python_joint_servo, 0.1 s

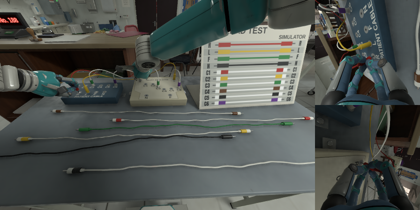R joints 79 2 -100 45 39 -35 128, 644 64 922, 72 24 -65, 65 -57 51, 2, tips 0 -2 120, 12 0 121, 0 13 121, -6 0 122. L joints 43 68 -72 104 13 -32 112, 541 326 920, 75 -19 -63, -64 -46 -62, 1, tips 0 3 120, 13 0 122, 0 -11 122, -5 0 122. Torso joints 548. Base. Head -2 41. Camera 160 -3 1149, 75 -3 -66, -4 -100 0
right.servo_j([1.382, 0.036, -1.744, 0.780, 0.678, -0.610, 2.241])
right.gripper.move(0.002)
right.move_thumb(0.000, -0.002, 0.120)
right.move_index(0.012, 0.000, 0.121)
right.move_middle(0.000, 0.013, 0.121)
right.move_ring(-0.006, 0.000, 0.122)
left.servo_j([0.746, 1.183, -1.254, 1.818, 0.219, -0.559, 1.951])
left.gripper.move(0.001)
left.move_thumb(0.000, 0.003, 0.120)
left.move_index(0.013, 0.000, 0.122)
left.move_middle(0.000, -0.011, 0.122)
left.move_ring(-0.005, 0.000, 0.122)
torso.move(0.548)
base.move(0.000, 0.000, 0.000)
head.move(-0.042, 0.722)

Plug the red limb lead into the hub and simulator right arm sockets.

right.servo_j([1.373, 0.019, -1.747, 0.736, 0.701, -0.592, 2.205])
right.gripper.move(0.000)
right.move_thumb(0.000, 0.013, 0.108)
right.move_index(-0.015, 0.000, 0.101)
right.move_middle(0.000, -0.012, 0.103)
right.move_ring(0.023, 0.000, 0.098)
left.servo_j([0.746, 1.174, -1.254, 1.794, 0.219, -0.543, 1.946])
left.gripper.move(0.000)
left.move_thumb(0.000, -0.013, 0.108)
left.move_index(-0.014, 0.000, 0.102)
left.move_middle(0.000, 0.015, 0.102)
left.move_ring(0.024, 0.000, 0.098)
head.move(-0.040, 0.721)
